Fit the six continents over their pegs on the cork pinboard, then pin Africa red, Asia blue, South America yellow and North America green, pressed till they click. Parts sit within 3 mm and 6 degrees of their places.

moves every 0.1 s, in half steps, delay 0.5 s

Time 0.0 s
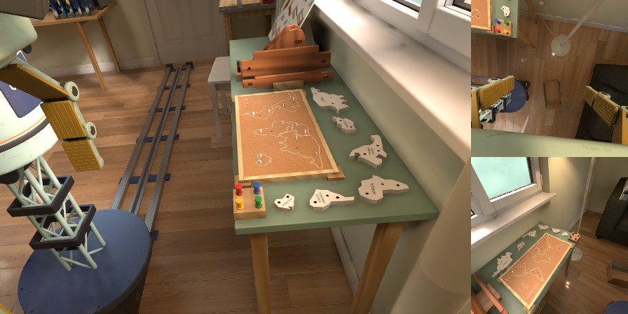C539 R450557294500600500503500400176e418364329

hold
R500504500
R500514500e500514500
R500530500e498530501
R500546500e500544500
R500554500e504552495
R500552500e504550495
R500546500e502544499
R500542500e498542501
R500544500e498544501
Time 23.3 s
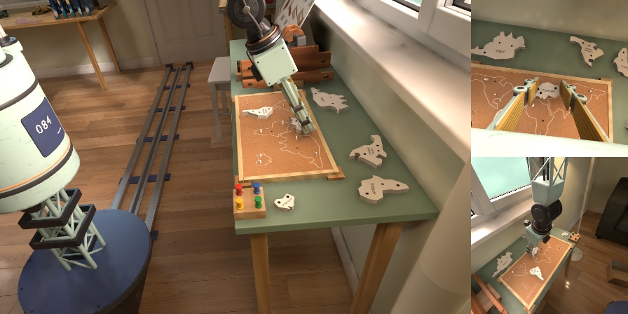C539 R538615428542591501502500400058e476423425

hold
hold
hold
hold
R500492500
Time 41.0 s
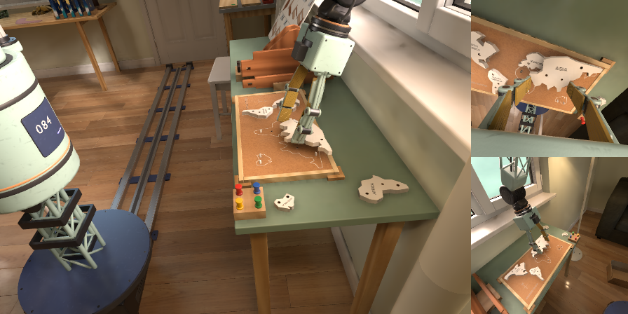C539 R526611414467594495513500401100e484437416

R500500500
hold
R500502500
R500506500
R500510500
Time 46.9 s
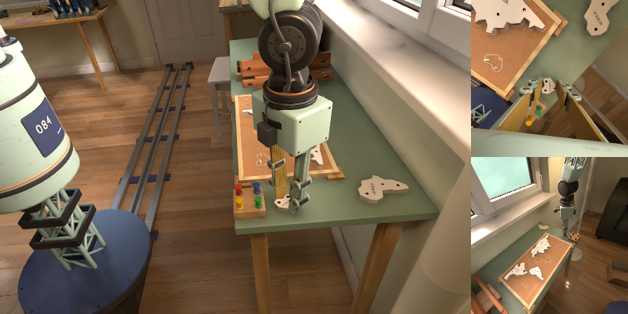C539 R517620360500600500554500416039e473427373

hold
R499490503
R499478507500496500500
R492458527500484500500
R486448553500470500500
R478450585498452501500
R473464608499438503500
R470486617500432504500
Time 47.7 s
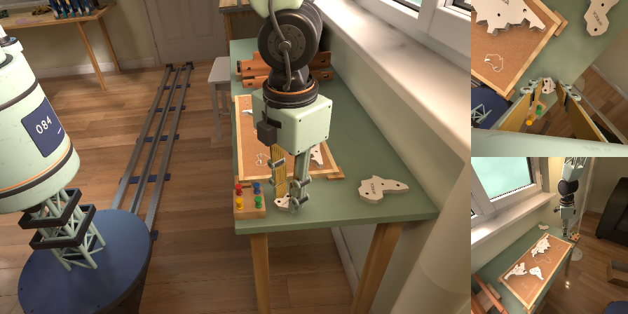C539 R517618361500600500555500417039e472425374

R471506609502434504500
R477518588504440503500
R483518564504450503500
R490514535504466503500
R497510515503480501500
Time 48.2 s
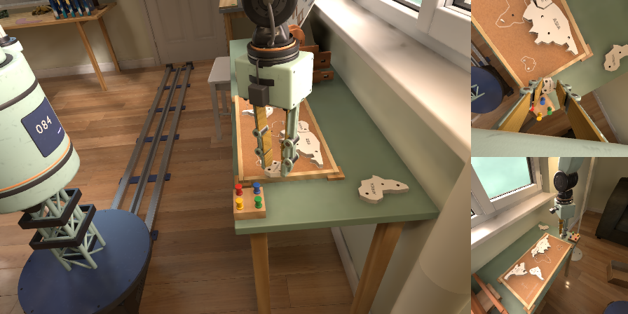C539 R510608386501600498589499454039e469414391

R499504503503490501500
hold
R500500500502500499500
hold
hold
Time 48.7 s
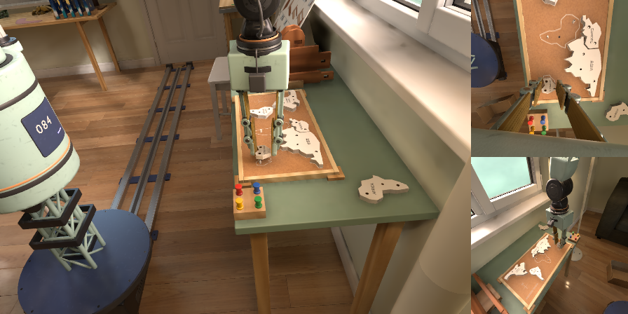C539 R507612398500600499599500486039e471415402

R500504500500498500500
R499508498500494500500
R500512500
R500514500
R500514500
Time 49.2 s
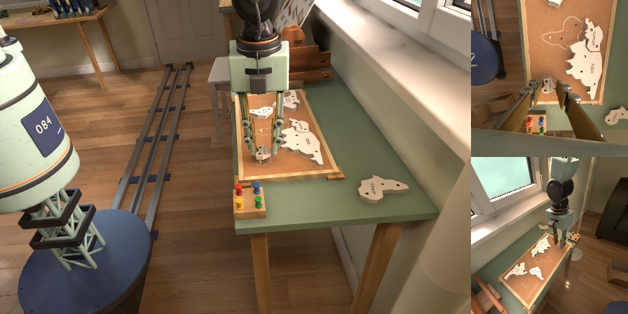C539 R507612398500600500599500487039e471415401

R500512500
R500508500
R502506499500500500514
hold
hold
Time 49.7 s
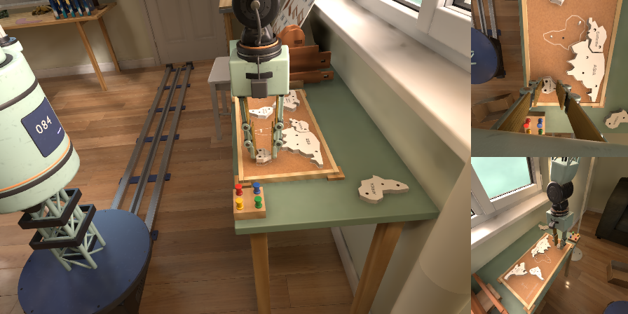C539 R507615398500600500599500490039e473418401

hold
hold
hold
hold
hold
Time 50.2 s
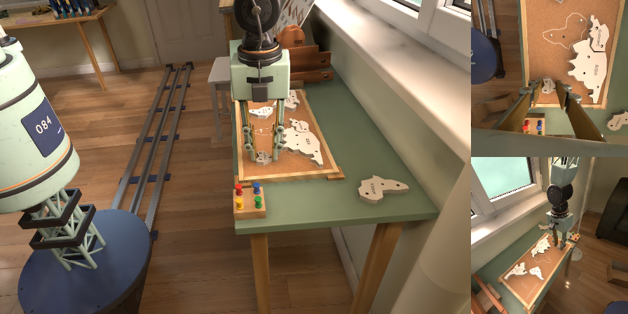C539 R507616397500600500599500490053e473419400

R500492500
R502480499
R514466492497492499500
R533460484496482500540
R564468467492468502540
R592480452488454500540
R611492441486444499534
R617498438485440497500
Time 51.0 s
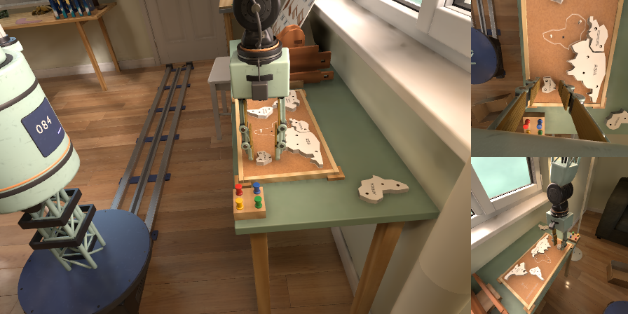C539 R507614397500600500600500490053e471416401

R620504436485438493500
R618508436485440490500
R611510437486440487500
R603514442485440485500
R583512452489448483500
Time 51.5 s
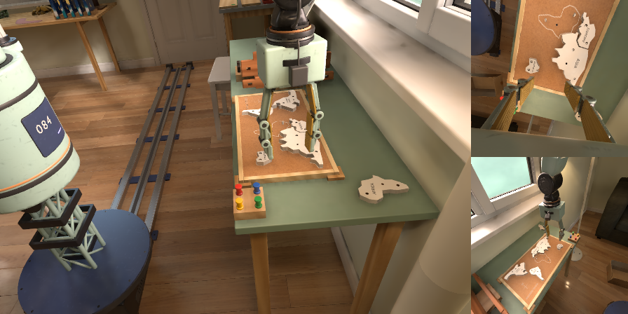C539 R528607387501600493596501527098e474420398

R563510465490456485500
R535508476493470488500
R517506489495482491500
R504502495498492492500
hold
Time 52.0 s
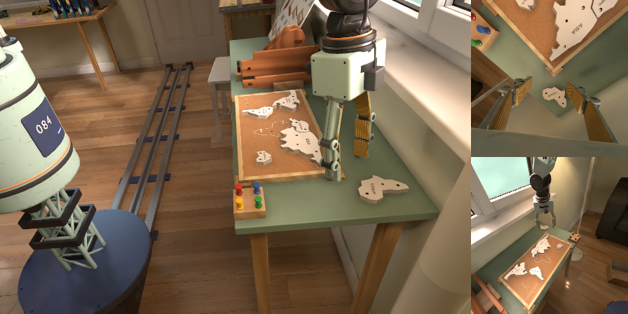C539 R556610372513598487568501573098e479430392

R500500500499500498500
hold
hold
R502510499
R505522497
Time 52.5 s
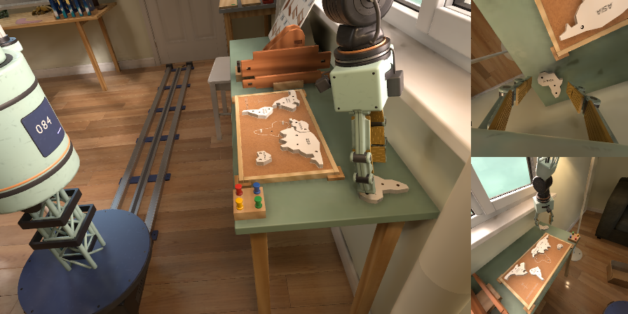C539 R563611368522597487552500585098e480431390

R507532496
R507532496
R507528496
R505522497
R504514498
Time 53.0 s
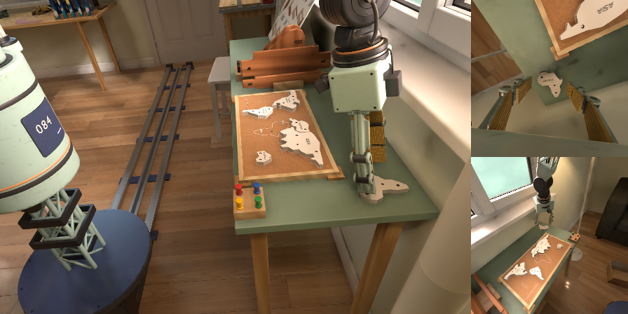C539 R563612368522597486552500585098e481433390

R502506499
hold
R500500500
hold
R500500500500500500460
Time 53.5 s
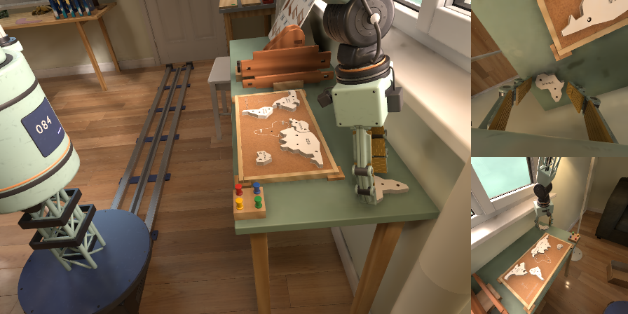C539 R565619367522597486553500585098e483439389

R500500500500500500460
R500500500500500500460
R500500500500500500460
R500500500500500500460
R500500500500500500490
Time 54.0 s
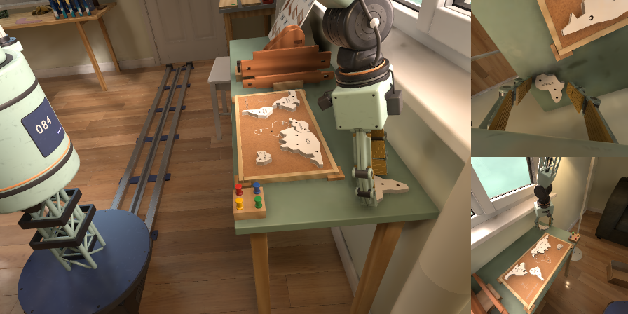C539 R565620367522597486552500585098e483439389

R500500500500500500490
R500500500500500500490
hold
hold
hold
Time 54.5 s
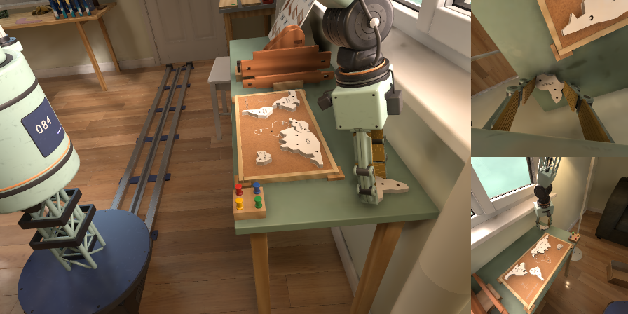C539 R565620367522597486552500585078e483439389

hold
R500490500
R497478504500504500500
R490460515500516500500
R483450527500530500500
R477454538498542501500
R473468542499548503500
R473482547499552503500
R469488551499560503500
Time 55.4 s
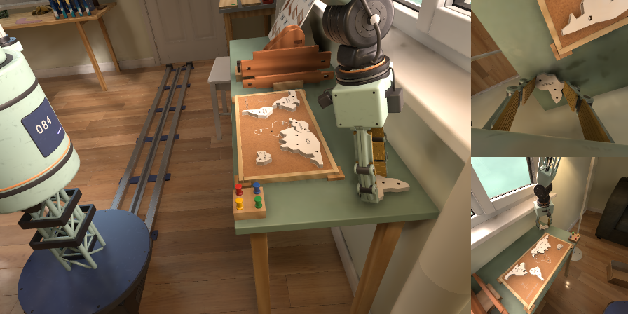C539 R565617367522597486554500584078e482436390

R465494558499568503500
R463502561499574503500
R459502563500576504500
R459502566500578504500
R459502566500578504500
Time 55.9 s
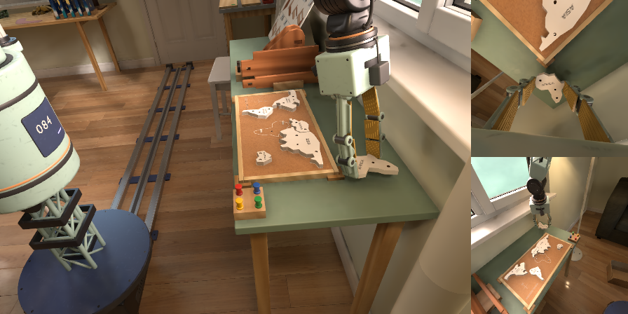C539 R558608378516596479583499556078e479428403

R459500566501578502500
R458502564501578502500
R457500562502578504500
R458502562504578503500
R457500562504580503500
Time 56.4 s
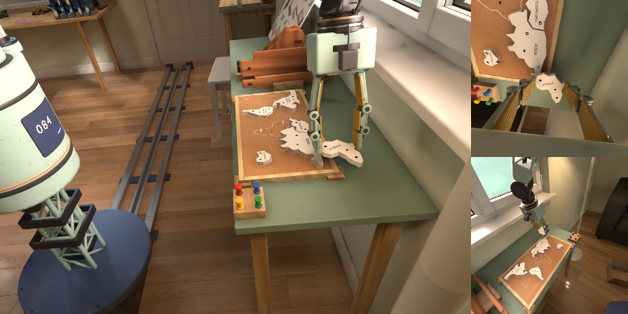C539 R548608394499597474600499492078e481430416

R457500562504580503500
R457502562504578503500
R456504561504578503500
R457508558505580502500
R459512554505578502500
